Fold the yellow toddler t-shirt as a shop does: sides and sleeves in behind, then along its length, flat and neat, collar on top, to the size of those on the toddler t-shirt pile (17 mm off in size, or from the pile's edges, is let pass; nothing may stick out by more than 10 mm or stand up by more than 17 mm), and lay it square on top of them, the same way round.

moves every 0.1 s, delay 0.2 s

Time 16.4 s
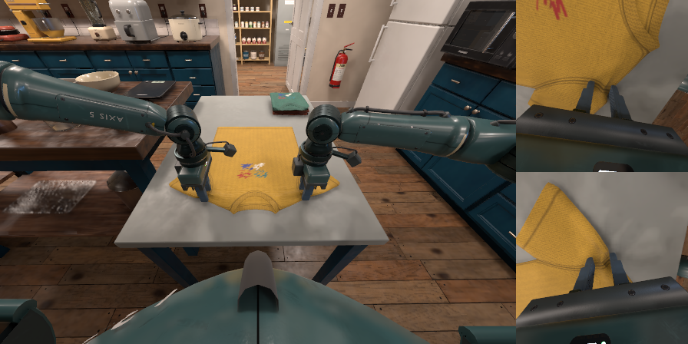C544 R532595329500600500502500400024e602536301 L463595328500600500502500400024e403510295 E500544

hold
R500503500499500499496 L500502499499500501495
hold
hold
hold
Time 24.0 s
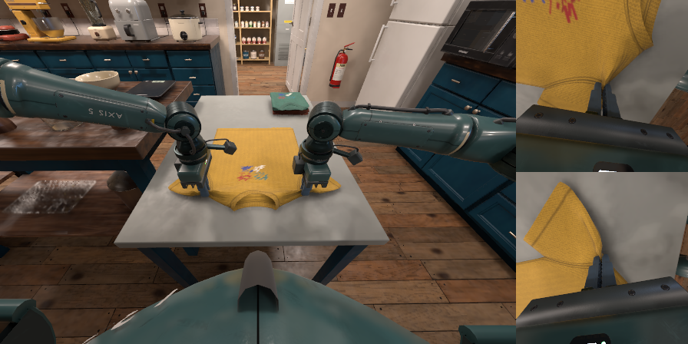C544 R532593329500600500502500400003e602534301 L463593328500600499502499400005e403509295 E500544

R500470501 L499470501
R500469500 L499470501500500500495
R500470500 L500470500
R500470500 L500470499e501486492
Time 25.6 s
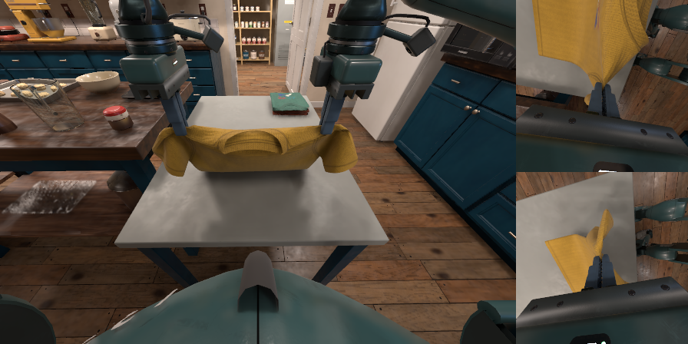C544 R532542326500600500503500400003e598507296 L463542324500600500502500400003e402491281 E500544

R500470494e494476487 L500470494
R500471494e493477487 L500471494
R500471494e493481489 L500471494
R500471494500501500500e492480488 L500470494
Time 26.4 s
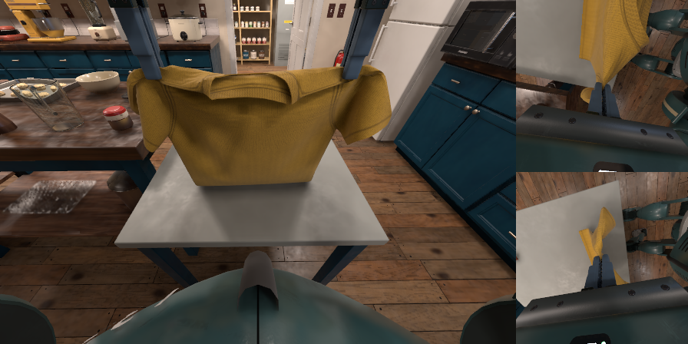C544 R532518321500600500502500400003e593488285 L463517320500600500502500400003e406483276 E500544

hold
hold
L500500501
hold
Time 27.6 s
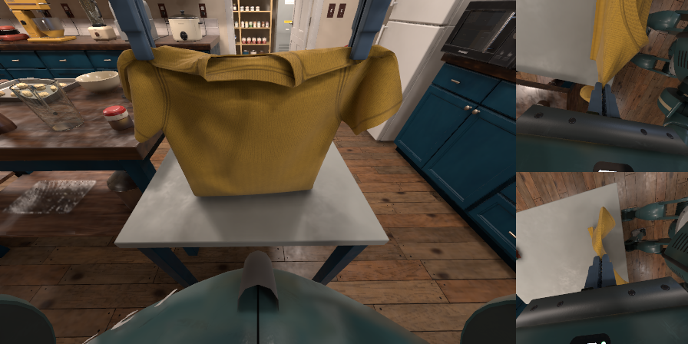C544 R532511320500600500502500400003e591485283 L463511318500600499502499400003e408482275 E500544

R500474500e498478500 L500475500e501478500
R500474500e498478500 L500475500e501478500
R501478500e499479500 L500478500e500479500
R500480500e500479500 L500479500e500480500
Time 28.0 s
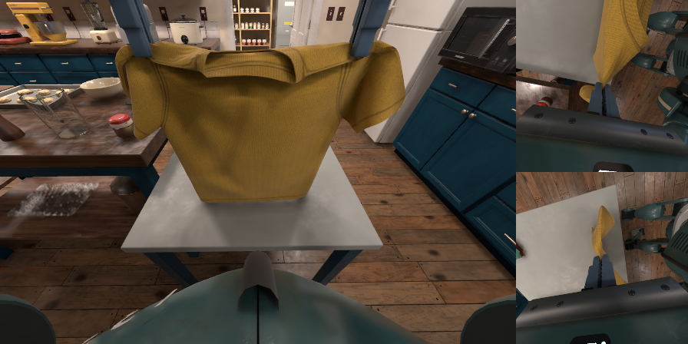C544 R532510320500600500502500400003e591485283 L463510318500600500502500400003e408481275 E500544

R500481500e500479500 L500481500e499480500
R500480500e500479500 L500480500e499479500
R501479500e500479500 L499479500e499479499
R500480500e500480500 L500480500e499479499
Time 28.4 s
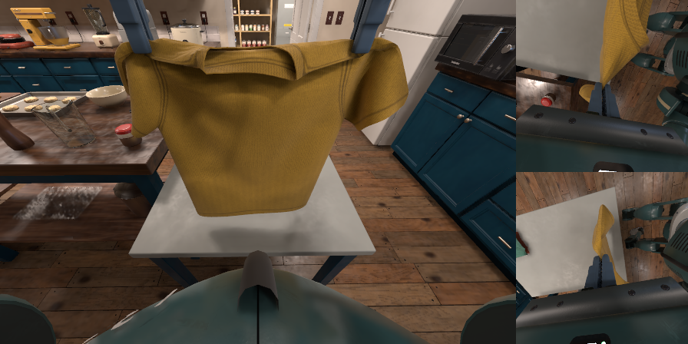C544 R532510320500600500502500400003e590485283 L464510318500600500502500400003e408481275 E500544

R500485500e502481500 L500485500e498481500
R500493500e502488500 L500493500e497488500
hold
hold
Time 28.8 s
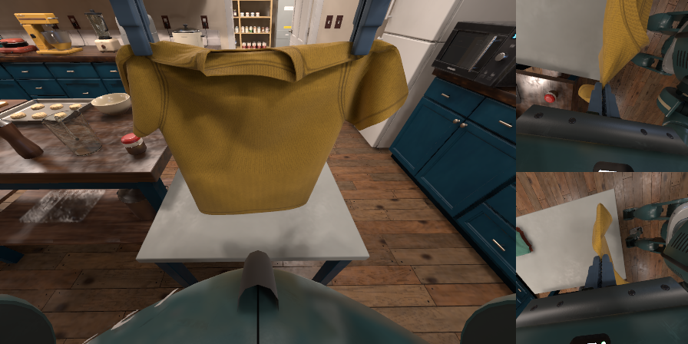C544 R532511320500600500502500400003e591485283 L463510318500600500502500400003e408481275 E500544

L500499500
hold
hold
R500499500
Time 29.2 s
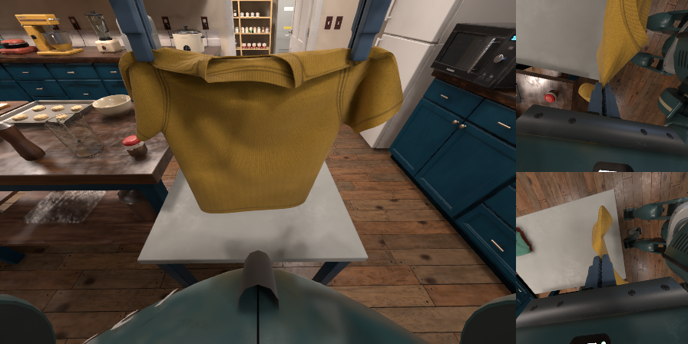C544 R532512320500600500502500400003e591485283 L463512318500600499502499400003e408481275 E500544

hold
hold
hold
hold
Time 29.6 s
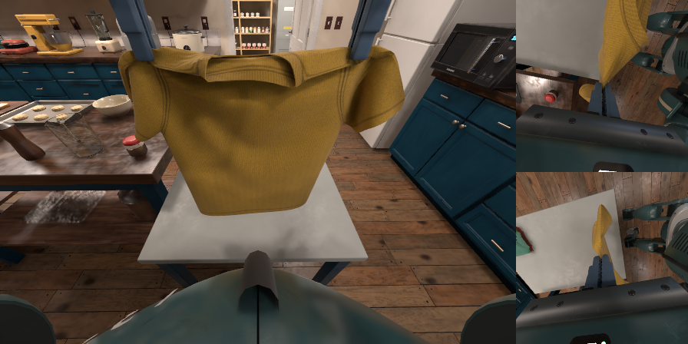C544 R532511320500600500502500400003e591485283 L463511318500600500502500400003e408481275 E500544

hold
hold
hold
hold
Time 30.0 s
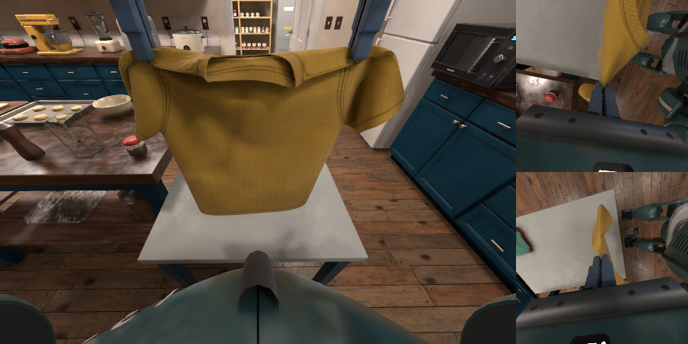C544 R532511320500600500502500400003e591485283 L463511318500600500502500400003e408481275 E500544

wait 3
R500500494 L500500494
R501500487 L500500487
R501500480 L501500479
R501500475 L502500475
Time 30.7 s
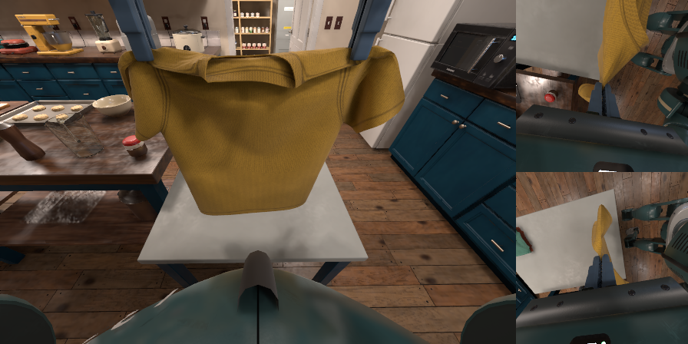C544 R532512319500600500502500400003e592485283 L463512317500600499502499400003e407481274 E500544

R502501473 L502500473
R502501473e511497487 L502501472
R502501472e510497487 L502502472
R502502472e510499488 L502502473
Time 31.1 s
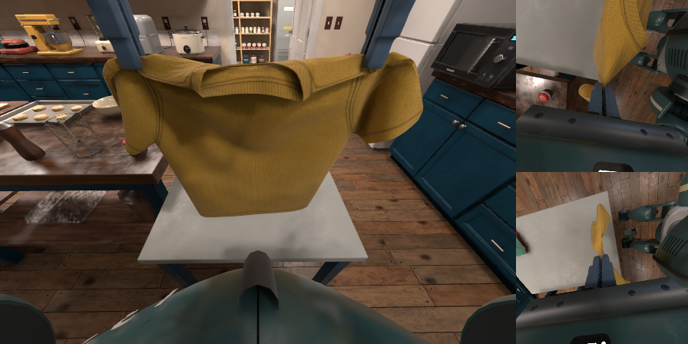C544 R533512309500600501502501400003e596485279 L464512307500600500502500400003e404481270 E500544

R503503473e510500488 L503502473
R503503474e509500488 L503503473
R503504473e510501489 L503505473
R503506474e510502490 L504507474
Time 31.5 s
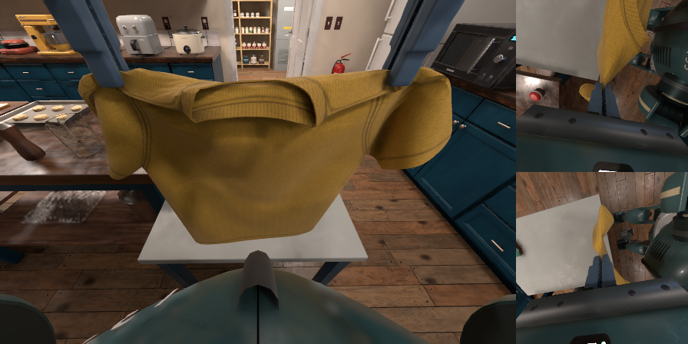C544 R534513298500600501502501400003e601484274 L465513297500600500502500400003e401480265 E500544

R505511478e511504491 L505511478
R506516483e512506493 L506515483e496504503
R507520491e512509496 L507520491e497506509
R506524498e511511500 L506525499e499505509
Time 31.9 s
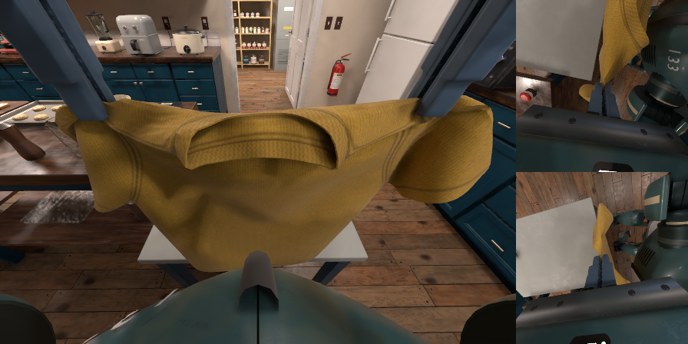C544 R536515287500600501502501400003e605485269 L467515286500600500502500400003e399480261 E500544

R506527502e510511502 L506527502e499504507
R505527503e510511502 L505527502e500503507
R505527502e509511502 L504526502
R505526503500499500500e508511503 L504526504
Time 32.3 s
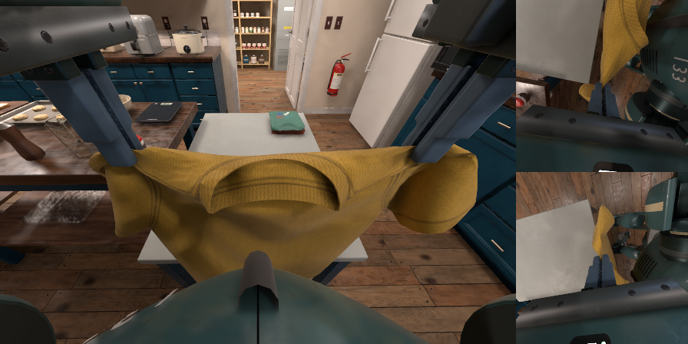C544 R539526284500600500502500400003e610489268 L470526282500600500502500400003e398482264 E500544

R504523510e506511505 L504524510
R503520517e503510507 L504520516
R503516521e501508509 L502516521
R503513524e500507509 L502513524
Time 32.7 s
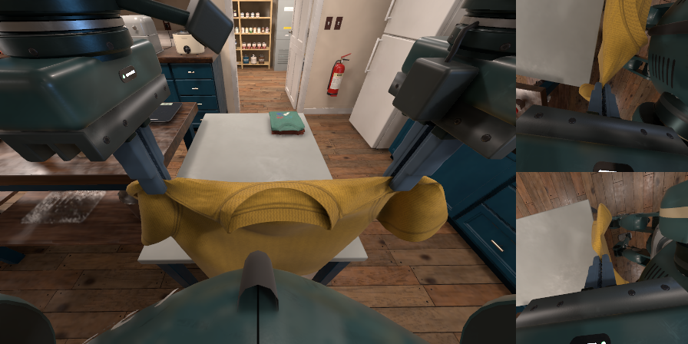C544 R541538286500600500502500400003e613494270 L472538285500600500502500400003e399484268 E500544

R502511525e498506509 L502511525
R502511525e497505510 L501510526
R502510526 L500509526
R501510526 L501510525
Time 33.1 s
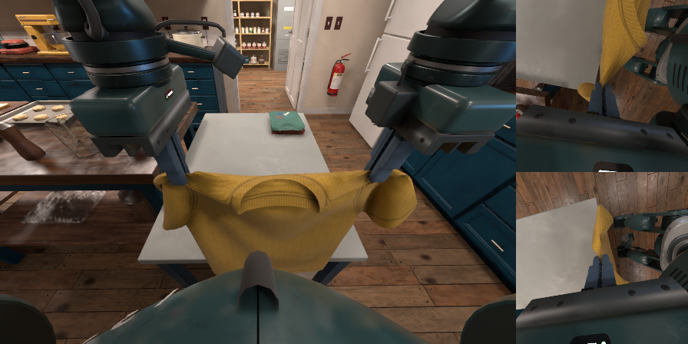C544 R542544296500600500502500400003e613497274 L473544295500600499502499400003e401486274 E500544

R501509526 L501510525
R502509525 L501510526
R502510525 L501510526
R501511525e493503510 L501511525
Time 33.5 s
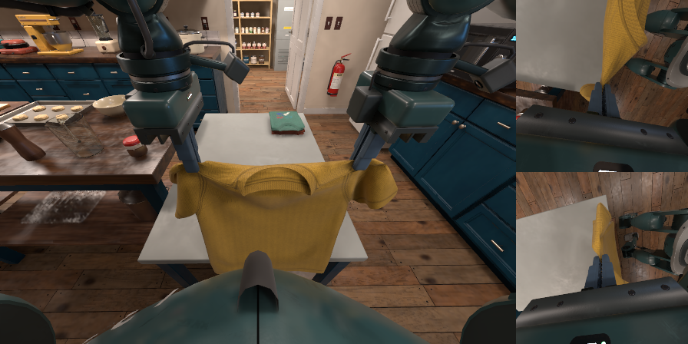C544 R542548307500600500502500400003e611500279 L473548306500600499502499400003e403489280 E500544

R501512525e493502509 L500512525
R501513524 L500512524
R501513524 L500513523e508505509
R501513524500500499500 L500514524
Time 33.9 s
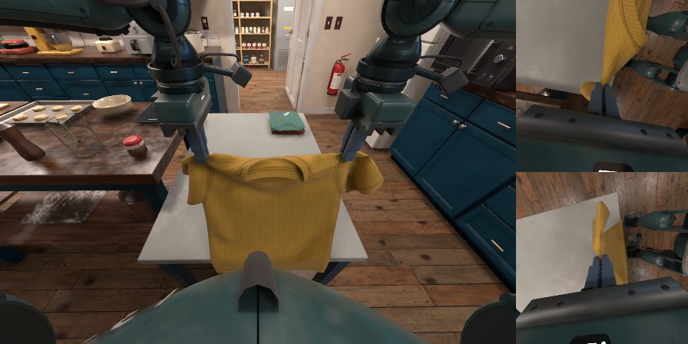C544 R542553319500600500502500400003e609502283 L473553317500600499502499400003e406492285 E500544

R500514523 L501514524
R500514523 L500514524
R501514523 L500514523
R501515523 L500514522
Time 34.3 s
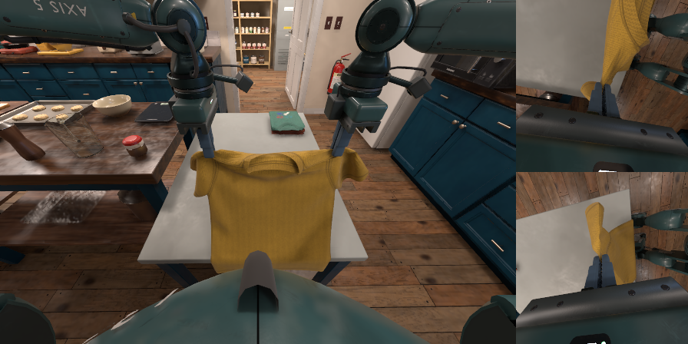C544 R542559329500600500502500400003e605505289 L474559328500600499502499400003e409495290 E500544

R501515523e492505510 L500515523
R501515523e491504510 L500515523
R501515523 L500515523
R500515522 L500515523
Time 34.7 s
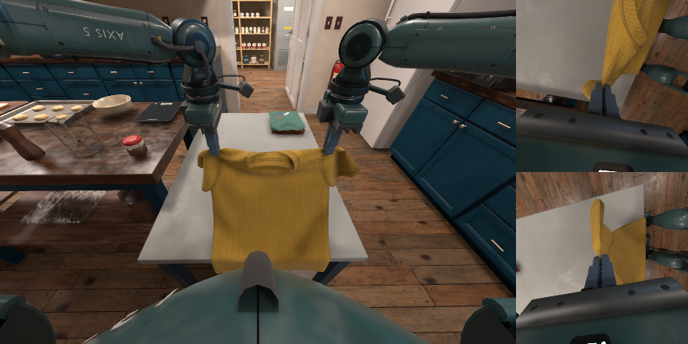C544 R542565339500600500502500400003e602508294 L473565338500600499502499400003e412500295 E500544

R500515522 L500515523
R500515522 L500515522
R501512518 L500513517
R501508513 L499509512
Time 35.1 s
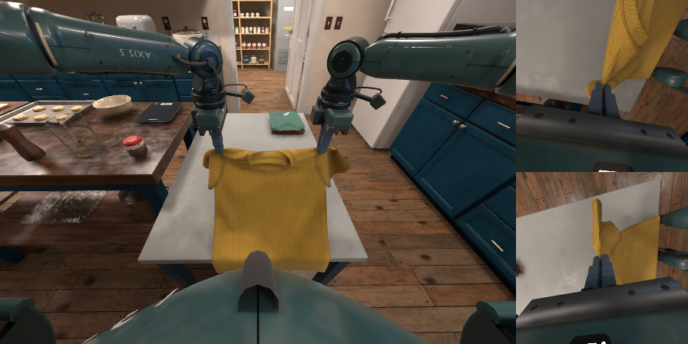C544 R542572349500600500502500400003e597512299 L474572348500600499502499400003e417505300 E500544

R500504506 L499504506
L500501502
hold
hold
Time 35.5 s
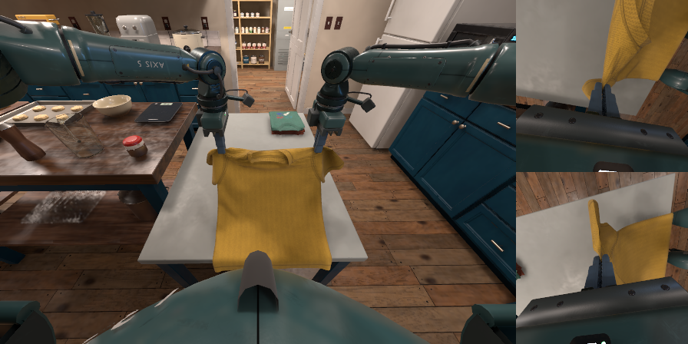C544 R542576355500600500502500400003e594515301 L473576353500600499502499400003e419508303 E500544

hold
hold
hold
hold
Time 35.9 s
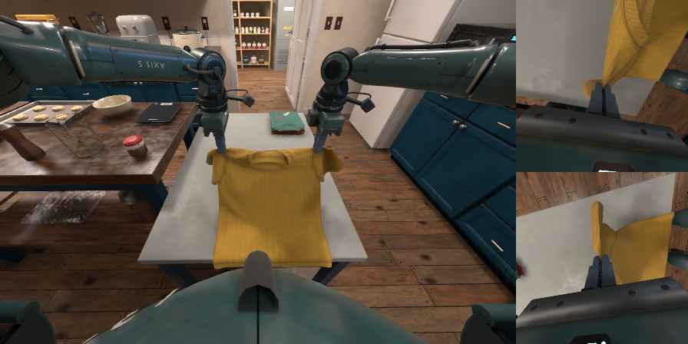C544 R542576355500600500502500400003e594515301 L473576353500600499502499400003e419508303 E500544

hold
hold
hold
hold
